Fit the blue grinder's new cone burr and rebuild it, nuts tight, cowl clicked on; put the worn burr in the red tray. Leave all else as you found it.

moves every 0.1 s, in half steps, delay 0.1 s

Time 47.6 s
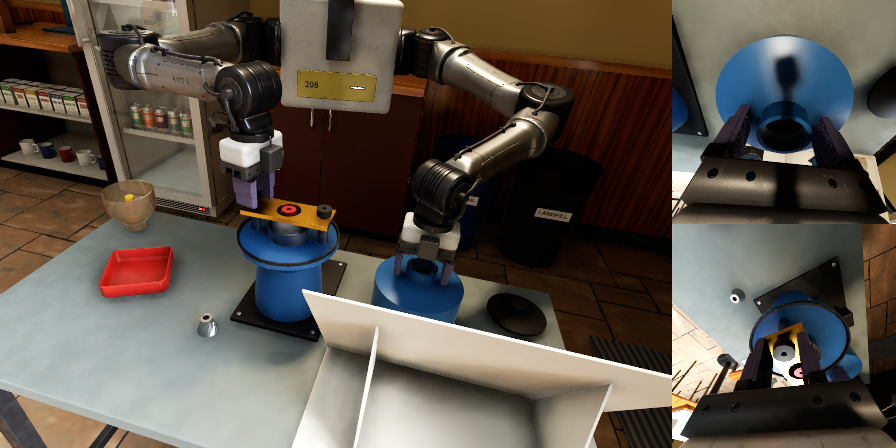C533 R471584396500600500567500574032e407540447 L548617392500600500597500474076e607553445

R500502500500612500500
R500500500500610500500
R500500500500610500500e500498500
R500500500500612500500
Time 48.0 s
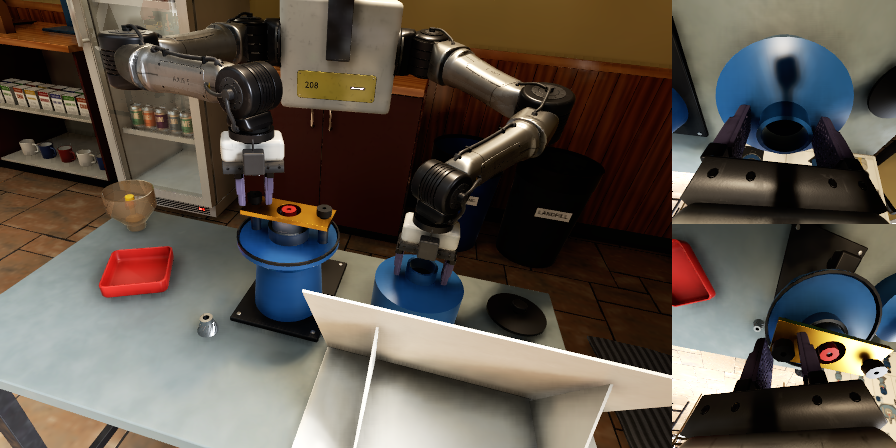C533 R471584396500600500600500501032e407540447 L548617392500600500597500474076e607553445

R500500500500612500500e500496500 Le502498501
R500502500500612500500
R500498500500612500500
R500498500500612500500e500496500 Le500502500
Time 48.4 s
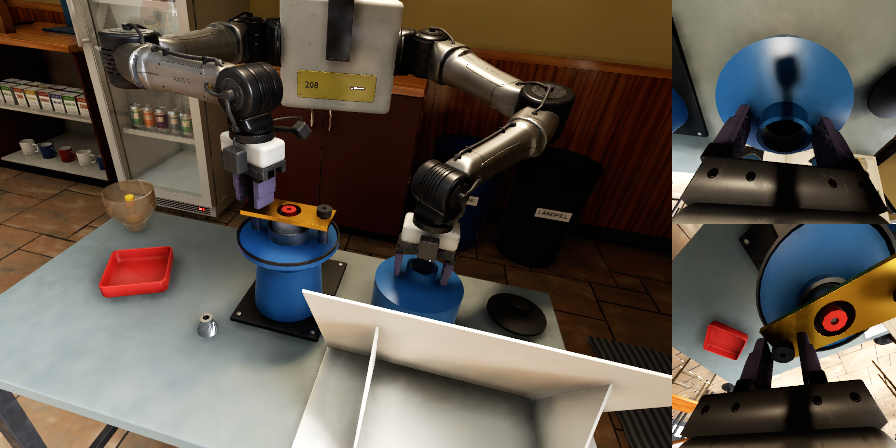C533 R471584396499600500567500426032e407540447 L548617392500600500597500474076e607553445

R500500500500612500500
R500500500498608499482
R500500500498592499500
R500500500500570500500e500496500 Le500500500
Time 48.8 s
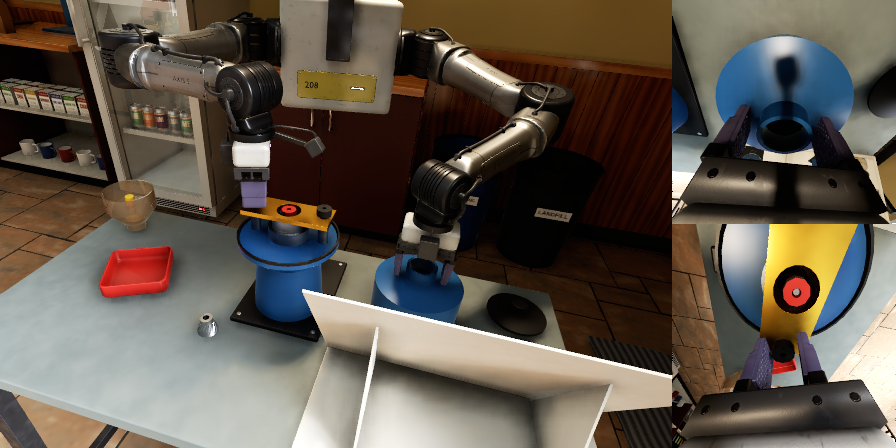C533 R471584396500600500496500400032e407540447 L547617392500600500597500474076e607553445

R500500500500540500500
R500500500500510500500
R501500498500474500500
R501500498500444500500
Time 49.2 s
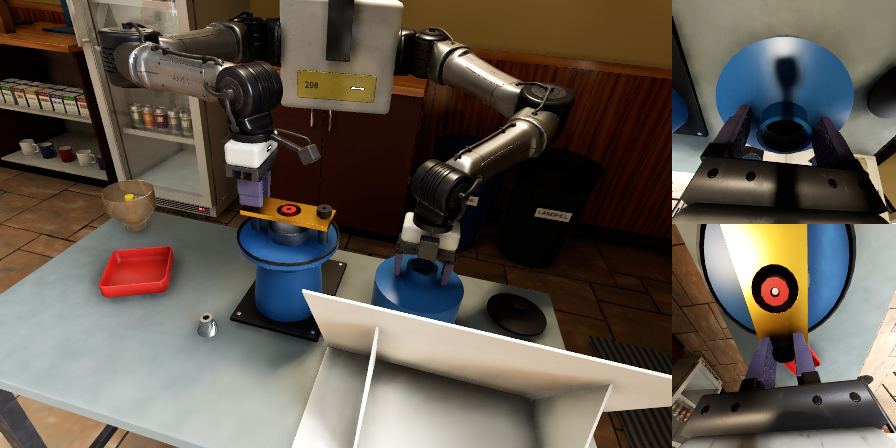C533 R471584397500600500487500401024e407540447 L547617392500600500597500474076e607553445

R501500498500416500500
R501500498500396500500e500500500
R501500498500388500500
R501500498500386500500
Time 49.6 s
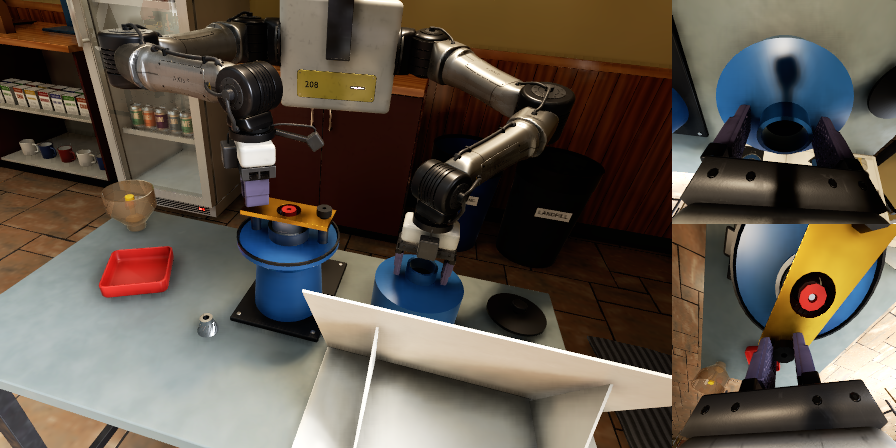C533 R471584397500600500554500416024e407540447 L547617392500600500597500474076e607553445

R501500498500388500500e500496500 Le502500501
R501500498500386500500
R501500498500386500500
R501500498500386500500
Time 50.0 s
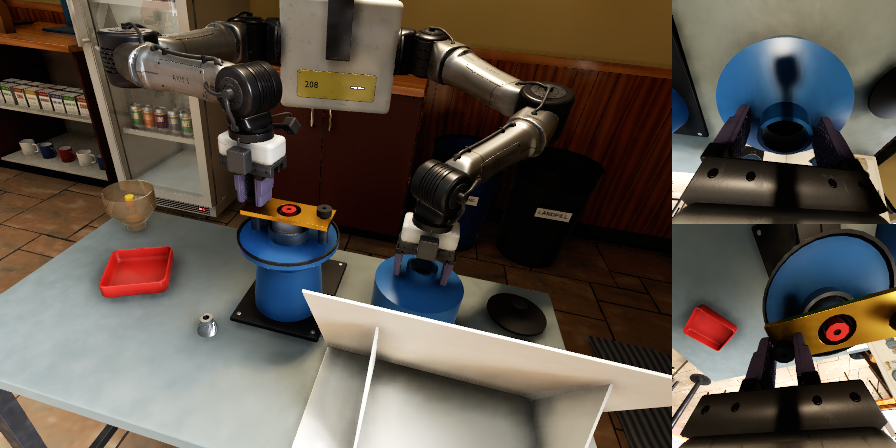C533 R471584397500600500599500483024e406540447 L547617392500600500597500474076e607553445

R501500498500388500500e503498499
R502500497500386500500
R502500497500386500500
R502500497500386500500e503496499
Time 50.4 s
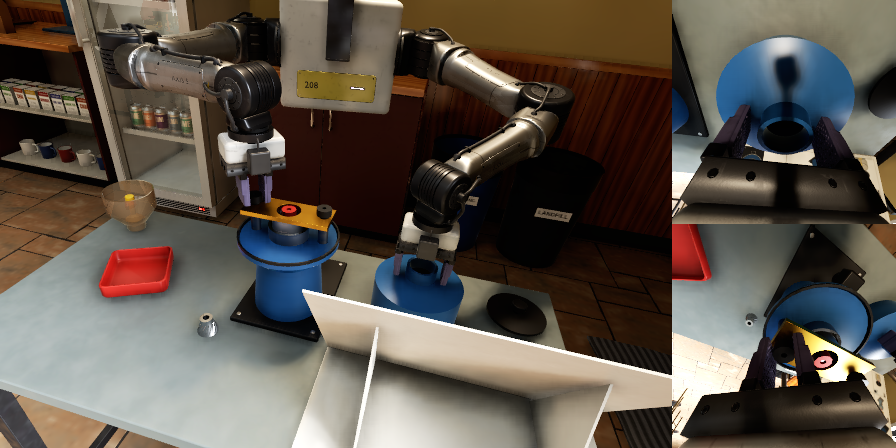C533 R470584397500600500579500561024e406541447 L547617392500600500597500474076e607553445

R502500497500386500500
R502500497500386500500
R504500498500386500500
R503498499500386500500e504500498
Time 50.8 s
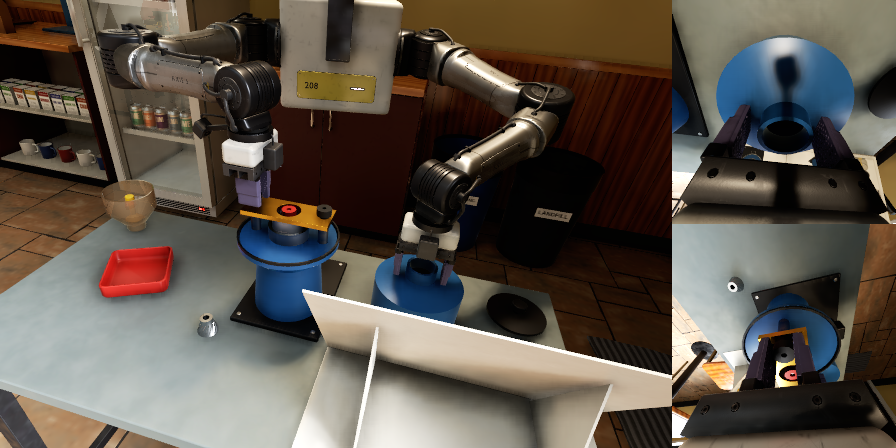C533 R470584397500600500508500600024e406541447 L547617392500600500597500474076e607553445

R503498499500386500500
R503498499500386500500
R503498499500386500500e503496499 Le500502500
R503498499500386500500
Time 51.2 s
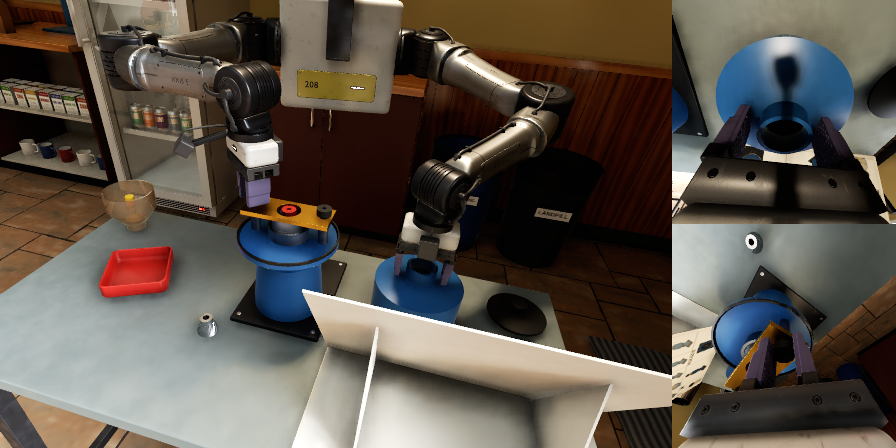C533 R470584397500600500431500572024e407541447 L547617392500600500597500474076e607553445

R503498499500388500500
R503498499500388500500e503496499
R503498499500388500500
R502498501500392500510
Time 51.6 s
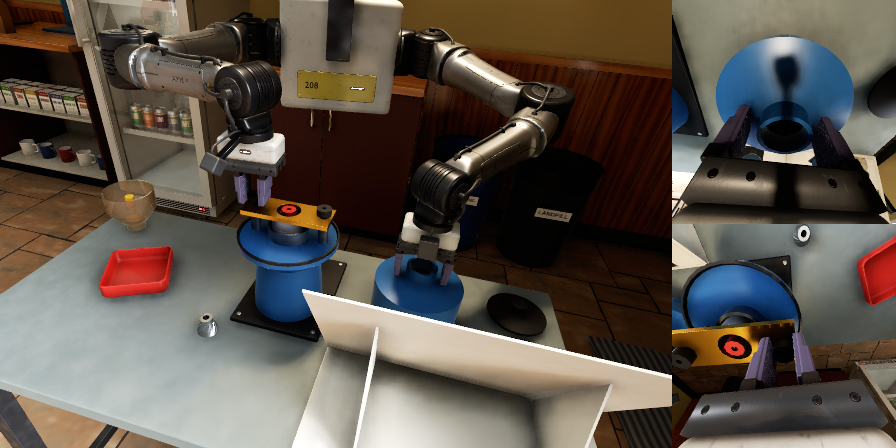C533 R470584396500600500400500497024e407540447 L547617392500600500597500474076e607553445

R502498501500408500508
R500498500500428500500
R500498500500458500500
hold
